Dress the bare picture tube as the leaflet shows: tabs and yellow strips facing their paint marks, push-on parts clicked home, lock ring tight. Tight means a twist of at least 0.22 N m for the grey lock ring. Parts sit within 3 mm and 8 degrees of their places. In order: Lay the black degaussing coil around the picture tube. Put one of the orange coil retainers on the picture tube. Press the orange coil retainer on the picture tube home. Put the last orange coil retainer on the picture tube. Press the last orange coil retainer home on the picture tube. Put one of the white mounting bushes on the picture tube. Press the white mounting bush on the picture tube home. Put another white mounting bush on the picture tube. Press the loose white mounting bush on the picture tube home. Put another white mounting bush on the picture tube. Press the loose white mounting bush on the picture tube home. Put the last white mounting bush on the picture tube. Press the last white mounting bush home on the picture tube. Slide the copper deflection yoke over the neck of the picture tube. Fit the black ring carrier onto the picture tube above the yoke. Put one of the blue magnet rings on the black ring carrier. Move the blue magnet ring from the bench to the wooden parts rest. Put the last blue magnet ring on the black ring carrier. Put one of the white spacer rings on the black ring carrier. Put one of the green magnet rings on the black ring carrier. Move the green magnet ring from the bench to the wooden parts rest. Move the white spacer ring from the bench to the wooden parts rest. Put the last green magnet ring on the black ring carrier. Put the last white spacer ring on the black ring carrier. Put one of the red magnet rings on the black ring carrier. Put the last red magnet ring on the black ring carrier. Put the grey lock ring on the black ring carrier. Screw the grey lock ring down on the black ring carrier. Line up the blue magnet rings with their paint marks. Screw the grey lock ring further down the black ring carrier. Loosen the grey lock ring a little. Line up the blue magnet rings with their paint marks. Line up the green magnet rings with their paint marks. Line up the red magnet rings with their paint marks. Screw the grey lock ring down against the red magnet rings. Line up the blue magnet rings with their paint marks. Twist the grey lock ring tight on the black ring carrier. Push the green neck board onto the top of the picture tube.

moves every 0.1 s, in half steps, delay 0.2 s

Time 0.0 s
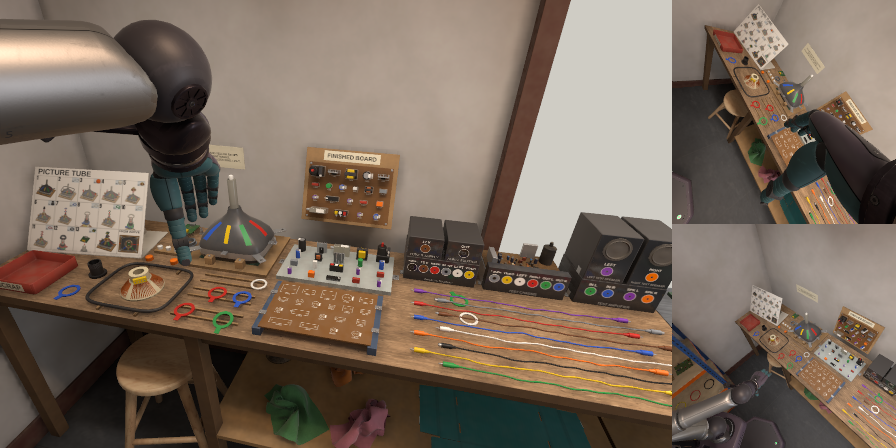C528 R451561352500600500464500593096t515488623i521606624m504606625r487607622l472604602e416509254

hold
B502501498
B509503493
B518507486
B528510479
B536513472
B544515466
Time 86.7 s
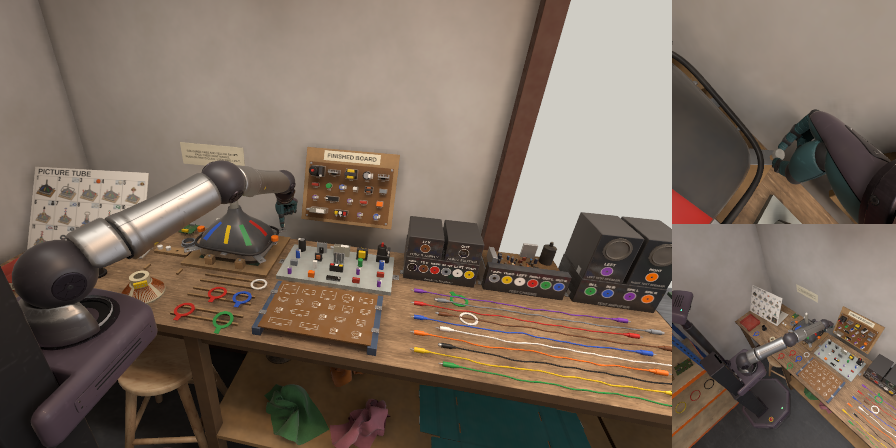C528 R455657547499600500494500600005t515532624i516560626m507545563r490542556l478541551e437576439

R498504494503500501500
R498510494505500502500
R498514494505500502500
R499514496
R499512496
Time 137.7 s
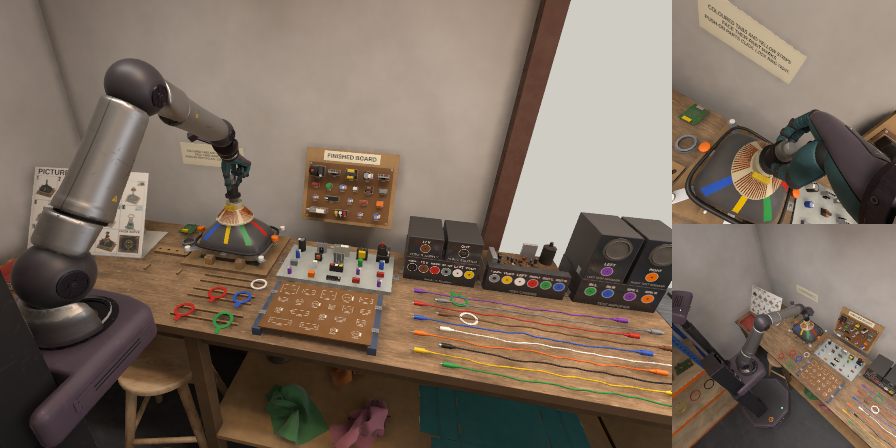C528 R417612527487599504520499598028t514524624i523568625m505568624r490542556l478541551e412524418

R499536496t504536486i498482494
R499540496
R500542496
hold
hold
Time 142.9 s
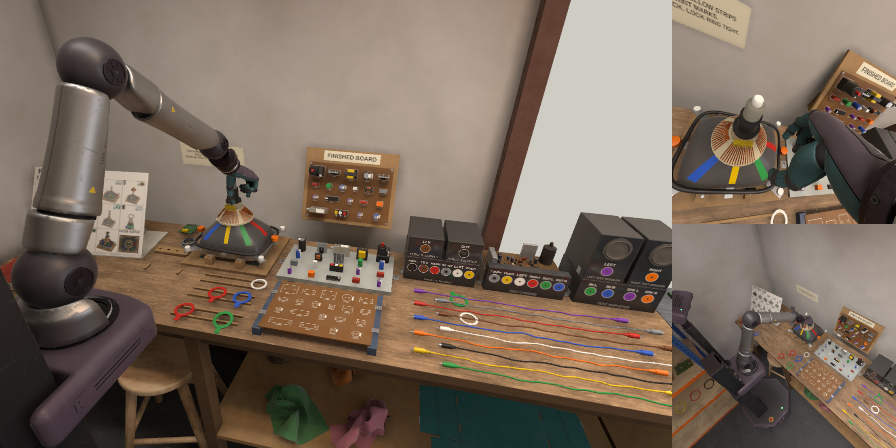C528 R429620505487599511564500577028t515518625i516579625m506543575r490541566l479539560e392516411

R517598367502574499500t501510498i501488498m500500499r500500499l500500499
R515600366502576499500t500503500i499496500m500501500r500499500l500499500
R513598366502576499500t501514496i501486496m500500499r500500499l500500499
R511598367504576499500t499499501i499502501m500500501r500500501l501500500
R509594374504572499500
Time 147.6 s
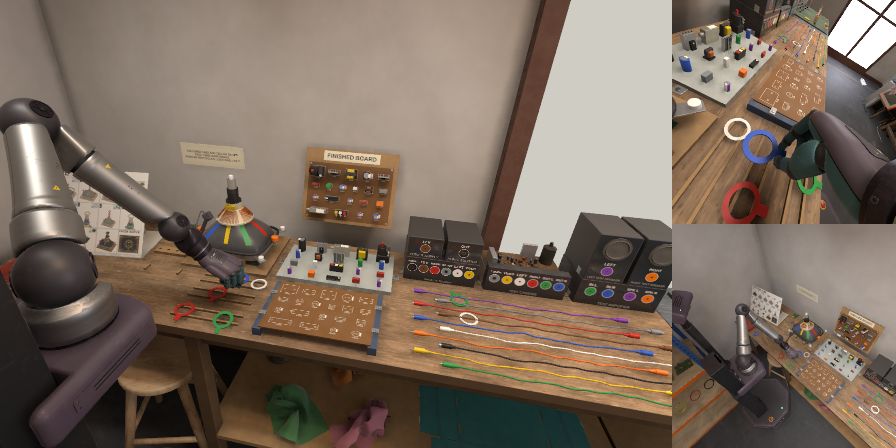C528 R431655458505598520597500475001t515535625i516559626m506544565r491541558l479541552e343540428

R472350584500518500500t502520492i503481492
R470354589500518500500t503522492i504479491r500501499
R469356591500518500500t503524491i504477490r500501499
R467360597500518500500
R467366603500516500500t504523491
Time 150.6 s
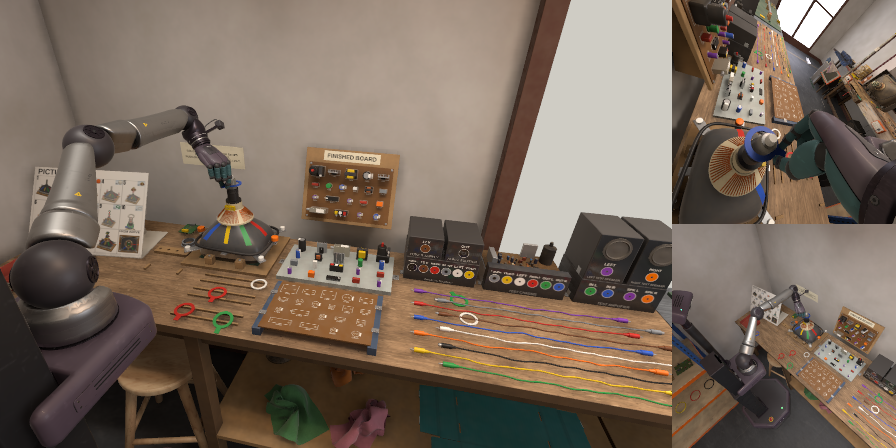C528 R413611520508600500579494439002t515535625i516559625m506545562r490543556l478542551e360561450

R500502489502500499500
R503502490504500499500
R500502496506500498500
R495502498505500496500
R497504497509500495500
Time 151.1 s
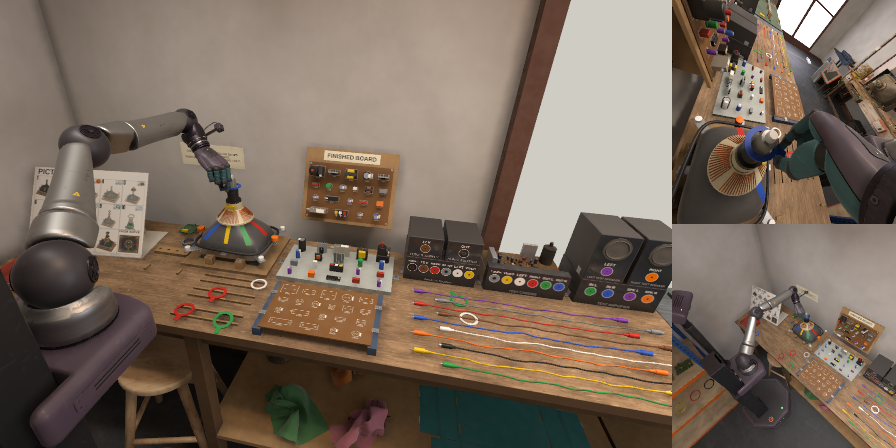C528 R413612519508600501579494439002t515535625i516559625m506545562r490543556l478542551e358560449

R502506493512500491500
R502508493513500491500
R500508494515500490500
R499510496515500488500
R499514498515502488500
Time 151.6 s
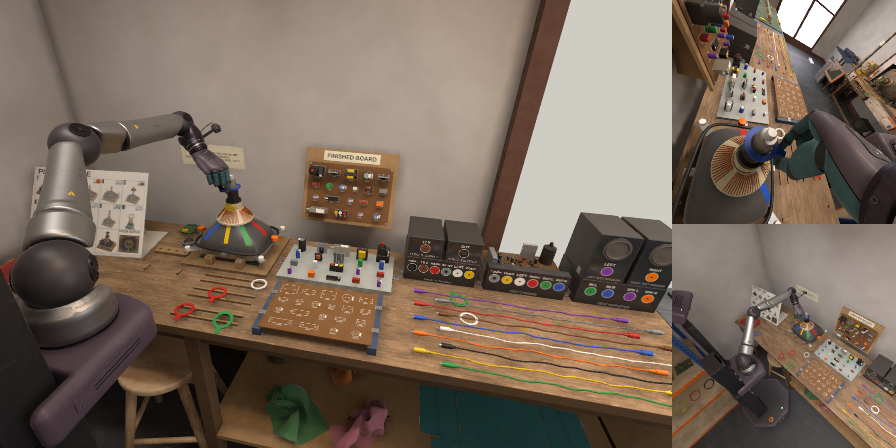C528 R412614519513599507579494438002t515535625i516559625m506545562r490543556l478542551e353559446

R497520499512514491500
R497524503507528495500
R494526507504538499500
R493530509500544500500
R491530510500544500500
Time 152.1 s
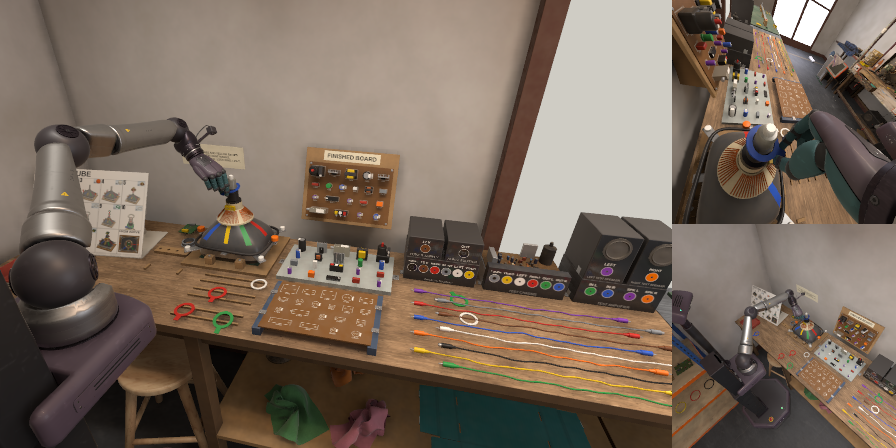C528 R412617520520597514573494432001t515535625i516559625m506545562r490543556l478542551e351563447

R492530507500542500500t501513496i501487496
R493526505500530500500t501512496i502487496
R498516501501518502500t501510496i502490496
Rt499499502i499501502m500499512r500497510l501497509
Rt499500502i499501502
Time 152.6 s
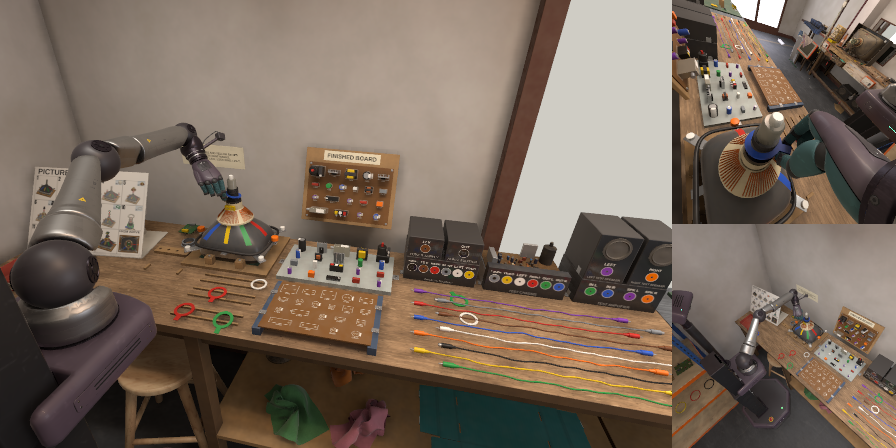C528 R410623522524597508552494415000t516542623i517553624m506545562r490543556l478542551e362572454

Ri499499501
Rt501503499i501496499l500500502
Rt501512495i502487495m500500498r500500498l500501498
Rt503520491i504480491m500500497r500500497l500500497
Rt502522490i504479490m500500497l501500497
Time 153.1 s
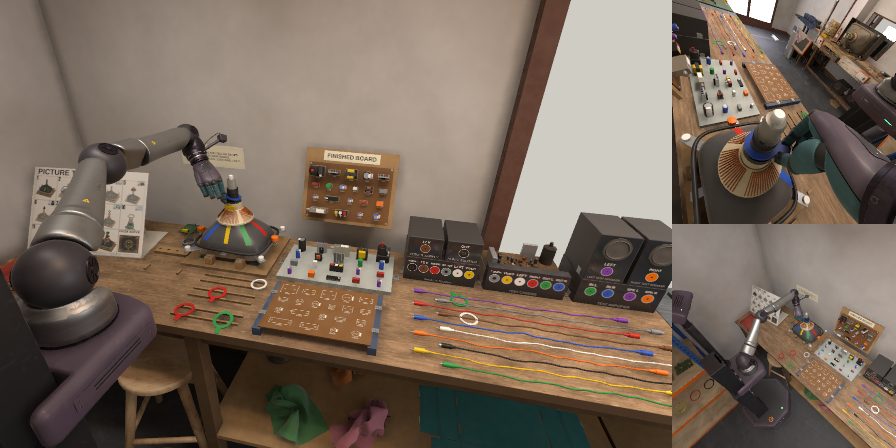C528 R410624522523597508550495414000t515541625i516554626m506544574r490540566l479539560e363573454

Ri504479490m500500497r500500497l501500497
Rt503521491m500500497r500500497
R502496495m500500497l500500498
Rm500500497r500500497l500500498
Rm500500497l500500498
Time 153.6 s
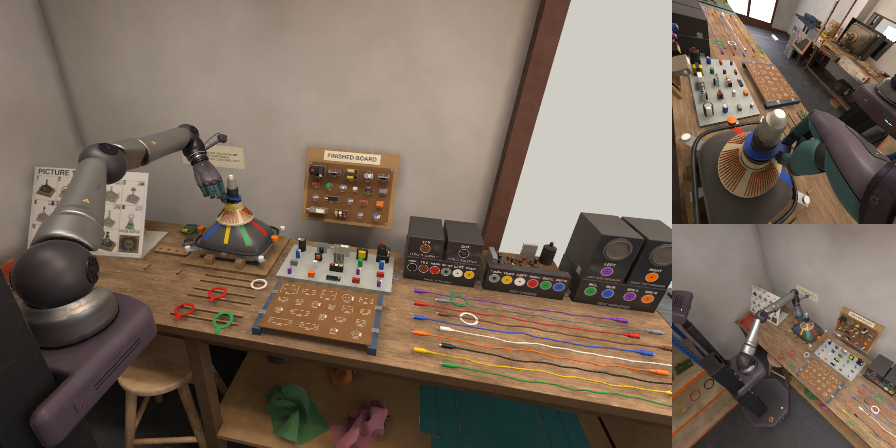C528 R410624522523597508550495414000t515543624i517552625m506544569r490540561l479539555e363572454

Rm500500497r500501497l500501498
Rm500500497l500501498
R501498497500500500500m500500497
Rm500501498r500501499l500501499
Rt502511496i502489496m500501500
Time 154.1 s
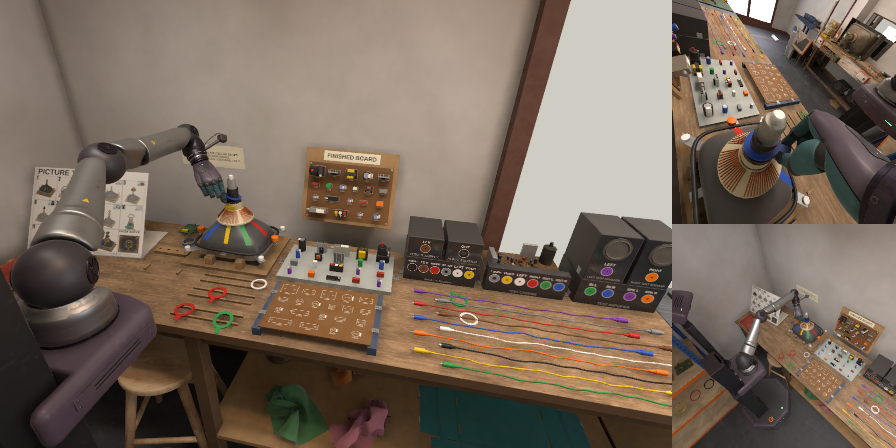C528 R410624522523597508550495414000t515543624i517552625m506544564r490541557l479540552e362572454

Rt500499500i500499500m500500502r500500501l500500501
Rt500498500i500502500r500499501
Rt500496500i499503500m500499501
R501496497t500490500i499510499m500499502r500500502l500500501
R501490497t500488500i498512500m500499505r500498503l501498503
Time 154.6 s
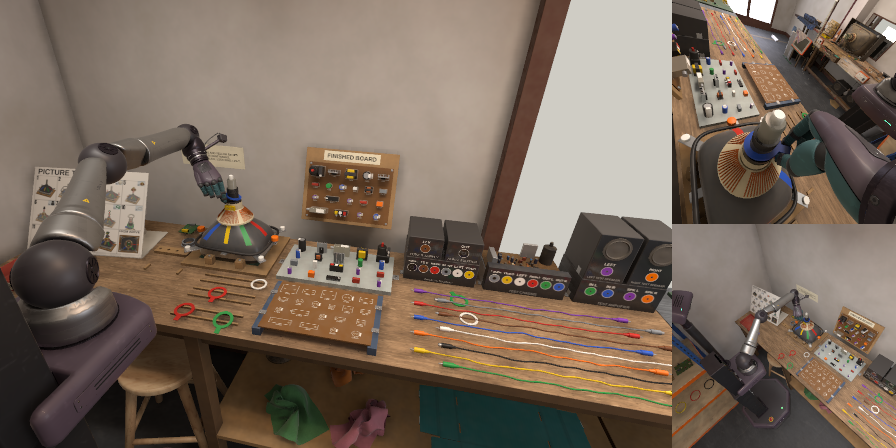C528 R410624522523597507550495414000t515540624i517554625m506544565r491541558l478541552e363572454

R503484497r500500505
R503476497m500501504l501498503
R502476495m500501503r500501503l500500502
Rm500500502l500500502
Rt500499501m500500502r499500502l500500502
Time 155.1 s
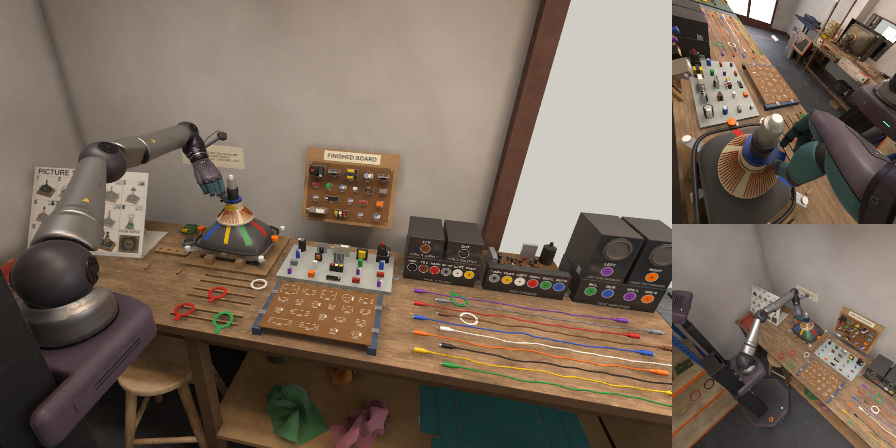C528 R410621522523597508550495414011t515528624i515566625m507544571r491540563l479538556e363571454

Rm500500502r499500502
R501498497l500500502
Rr500500501
Rl500501501
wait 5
R501500497t500504499i500497499
Rt501511497i501490498m500500499r500500499l501500499
Rt501505499i501496499m500500501r501500500l501500500
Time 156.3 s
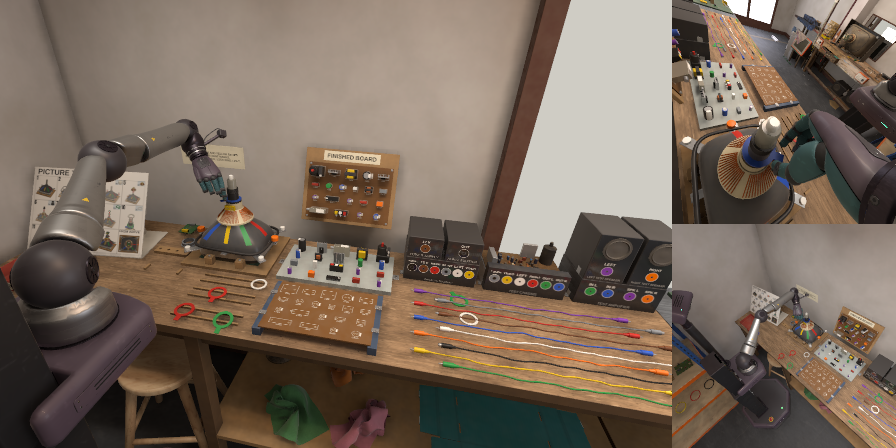C528 R410620522523597507550495414012t515528625i515566625m507544574r490540566l478539560e363571454

R503498497t501510497i501491497m500500498r500500498l500500498
R501492497t500496501i500503501m500500501r500500501l500500501
R500486496t500503499i500496499m500500499r500500499l500500499
R493476492t501509497i502491497m500500497r500500497l500500498
R489470489t499495501i499504501m499500501r500500501l500500501
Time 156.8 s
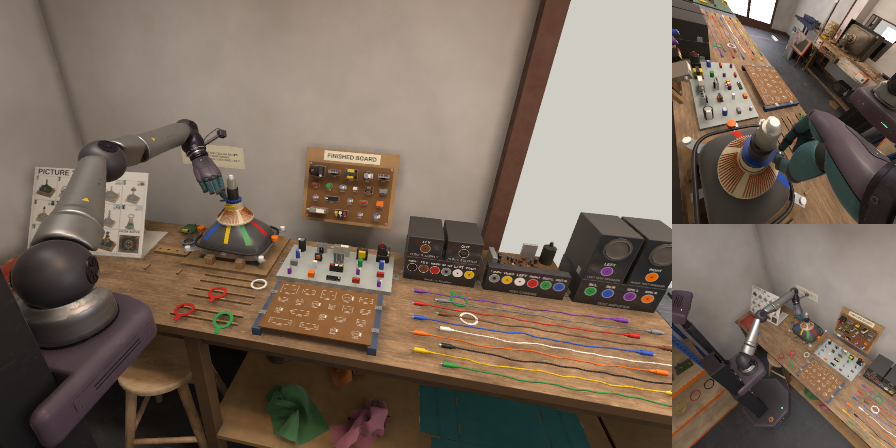C528 R410619522523597507550495414002t515535623i516560624m507544573r490540565l479539559e363571454

R489474489
Rt499490503i498509503m500500502r500500502l500500502
Rt500496501m500500501r500500501
hold
hold
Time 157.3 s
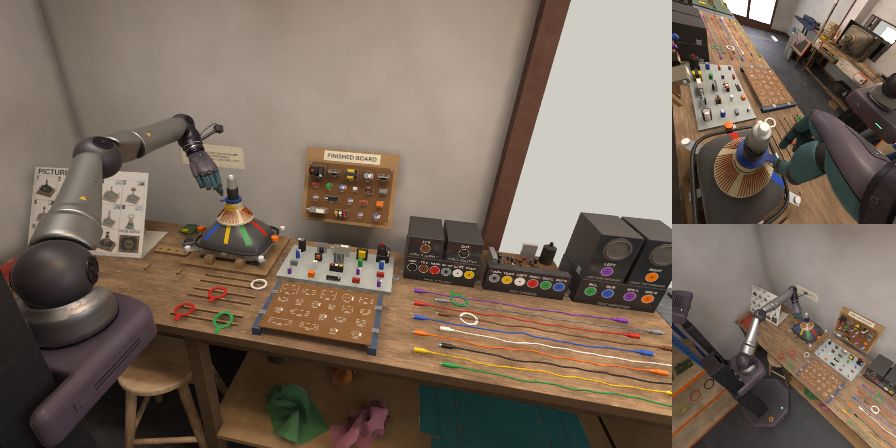C528 R408615521523597507550495414008t515530624i515563625m506544574r490540566l478539560e362568453

Rt500499501i500503501
Rt500490502i499513502
Rt500477503i499528502
Rt500465499i499533499
Rt501470497i501529496
Rt500479496
hold
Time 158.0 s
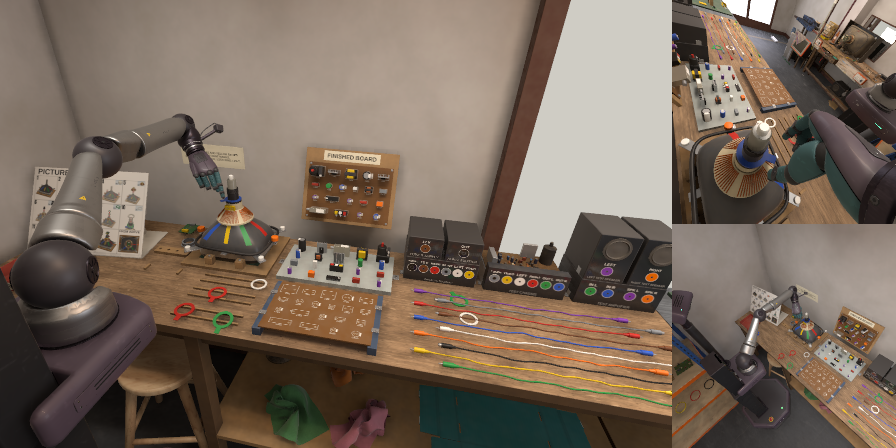C528 R408615521523597507550495414051t515503626i514594627m506544574r490540566l478539560e362568453

Rt500495499
hold
R493502492500498500500t500511501i499489501
R476510482498496501500t500513501
R453520467499492503500t500514501i500487500
R431532454500488504500i500487490e408480456
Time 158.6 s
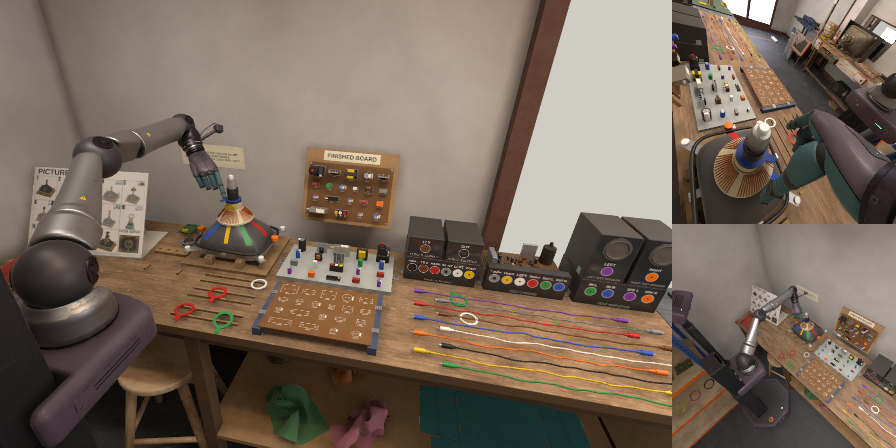C528 R408616520523597507550495414064t515492624i515599625m506544574r490540566l478539560e360568452

R413540441498484505500i501487485
R399548432497482508500t500500497i501489484
R388554425497480508500t500505494i501491491
R379558420497478508500t501511486i502490497
R373562416497478508500t501511484i501493500
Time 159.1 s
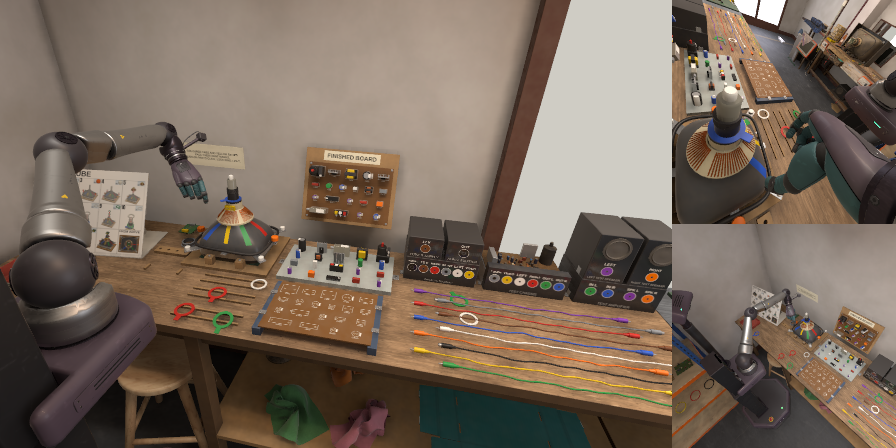C528 R392623511519598508558495419042t515504624i516578609m506544574r490540566l478539560e340563441

R370562413495478508500t501509487i501495500
R368564414495478508500t500509494i500495500
R368564414494478507500t500510498
R368564414494478507500t500501499i500498499
R368564414494478507500t500503499i501495498m500500498r500500498l501500498
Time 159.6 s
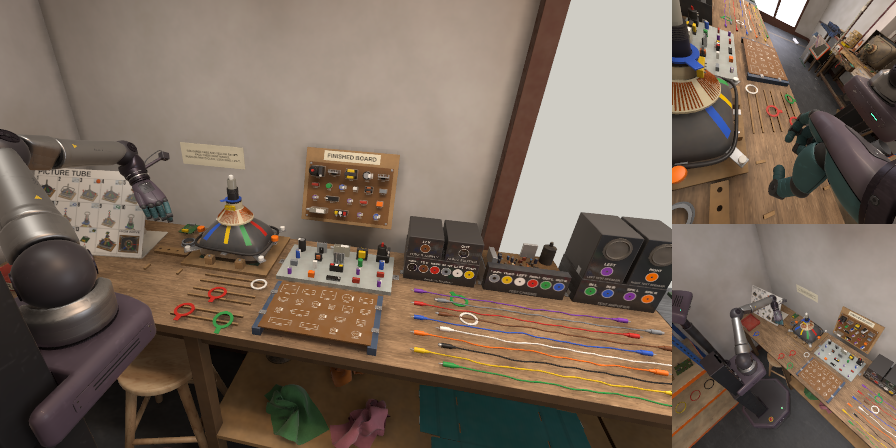C528 R366636495512599508570497429020t516520607i517567608m506544574r490540566l478539560e323559424

R369564416494478507500t501502500i500499500m501500500r499500500l501500500
R368564414494478507500m500500501e450518425
R369562416494478507500t501503500m500500501r500500501l500500501
R368562414494478507500i500501500
R371562417494478507500t500502500
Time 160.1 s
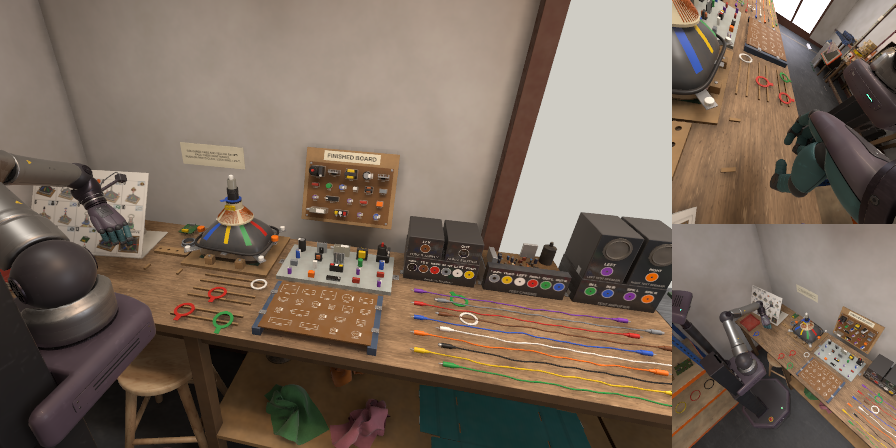C528 R339649479507600506581497441014t517526606i517565608m506544574r490540566l479539559e312561409

R375560420494478507500
R383558425494478507500
R392552430494480507500
R406544440494482507500
R422536449495486504500
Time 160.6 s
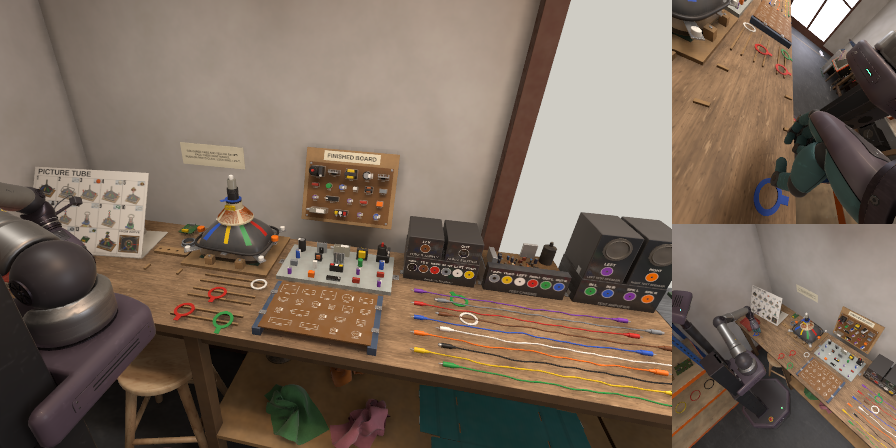C528 R313661464503600503589499454012t517528606i518566608m506544574r490540566l479539560e305567399

R445526463497490503500
hold
R487506490
hold
hold
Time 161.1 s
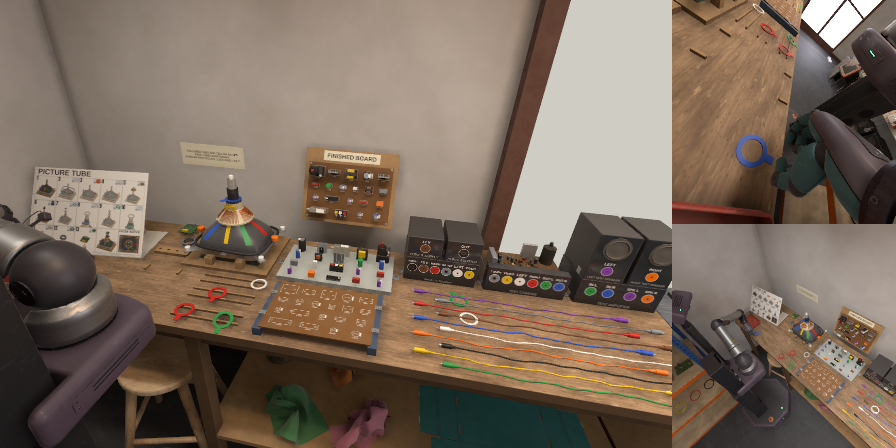C528 R300667456501600500592500461012t517528606i518566608m506544574r490540566l479539560e303570395

hold
hold
hold
R502498499
hold
R501498502
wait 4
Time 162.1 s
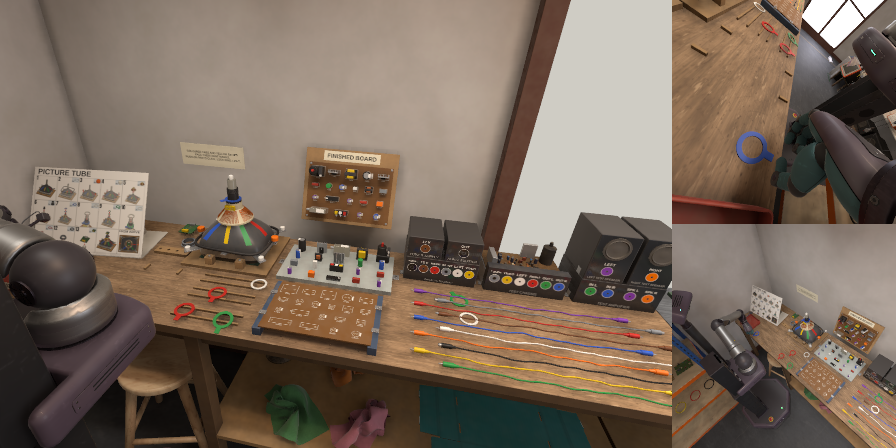C528 R299668456500600500592500461012t517528606i518566608m506544574r490540566l479539560e303570396

R503516497
R502530495500498500500
R502542495
R500544496
R501538497e493532503
R501532497
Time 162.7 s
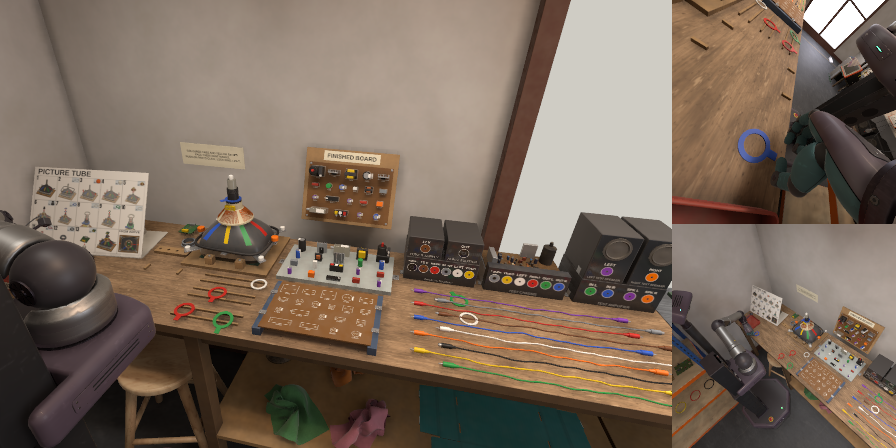C528 R299673456500600500593500462012t517528606i518566608m506544574r490540566l479539560e303573396

R502522499
R502518499
R502512499
R502508499
hold
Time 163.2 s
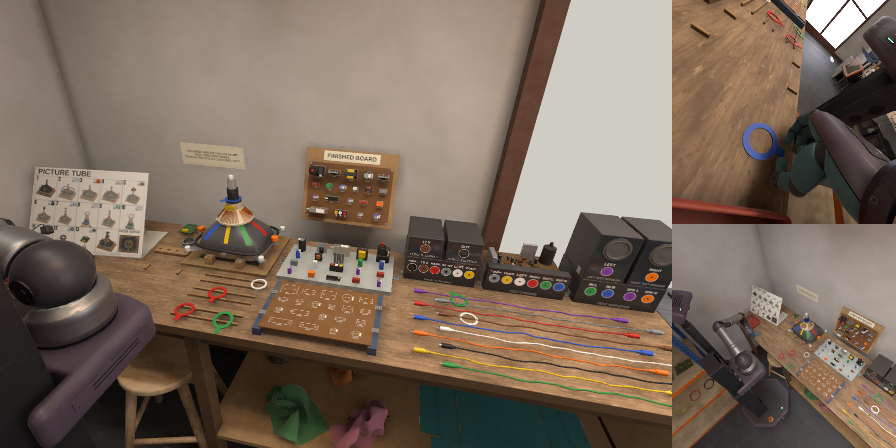C528 R299678456500600500593500462012t517528606i518566608m506544574r490540566l479539560e302577397

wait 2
R501500497
hold
R501502497
R502502499
R500504500t500505500i500495500
hold
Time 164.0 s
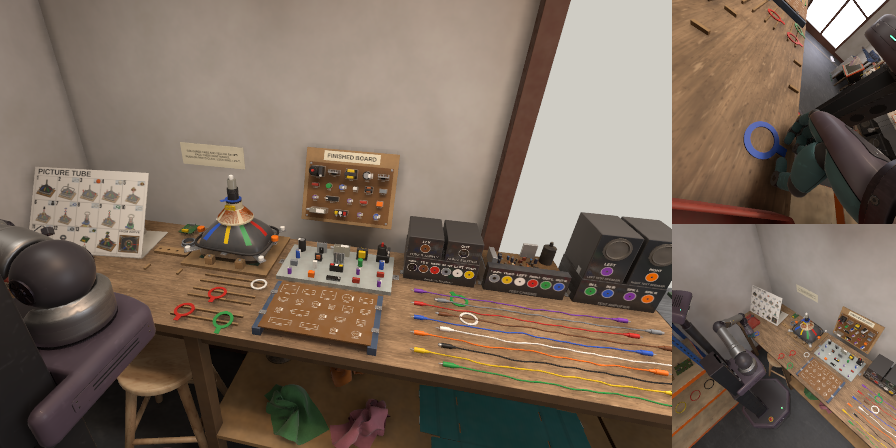C528 R299679456500600500593500462012t517528606i518566608m506544574r490540566l479539560e302578397

hold
Ri500495500
Rt500501500
Rt500502500i500496500
Rt500503500i500496501
